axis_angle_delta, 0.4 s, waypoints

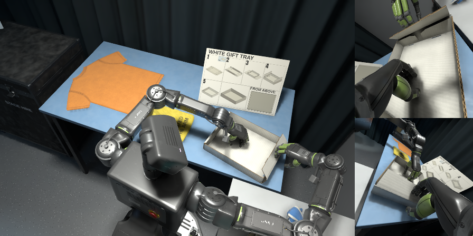R 418 -409 880, 9 31 -94, 28 90 33, 41, tips 15 18 125, 21 73 125, 4 75 125, -12 76 122, -27 78 109. L 444 -198 817, 1 0 -100, -46 89 0, 32, tips 12 -22 124, 21 -68 125, 4 -70 125, -12 -72 121, -28 -74 110. Base. Camera -324 -269 1892, 56 29 -78, 48 -88 1

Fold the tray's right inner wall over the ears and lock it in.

right position: 0.4 1.8 -1.1; rotation: -0.74 0.18 0.65 1.6; gripper: 4.3; thumb: 0.0 0.0 0.0; index: 0.1 0.3 0.0; middle: 0.0 0.1 0.0; ring: 0.0 0.1 0.0; little: 0.0 0.0 0.0
left position: -0.1 0.0 -1.4; rotation: 0.36 0.77 -0.53 0.6; gripper: 2.9; thumb: 0.3 -0.5 0.0; index: 0.0 -0.2 0.0; middle: 0.0 -0.1 0.0; ring: 0.0 0.0 0.0; little: 0.0 0.0 0.0
base: 0.0 0.0 0.0
